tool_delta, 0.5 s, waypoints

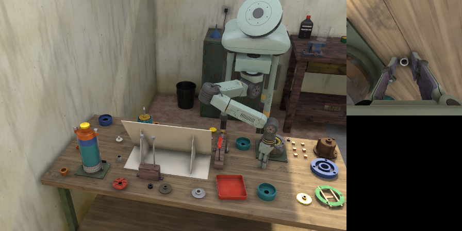R 499 1122 1292, 0 100 0, -67 0 -74, 34. Base. Camera 1142, 0 53 85, 100 0 0

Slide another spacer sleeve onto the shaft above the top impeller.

R500500500500500500482 B500500500
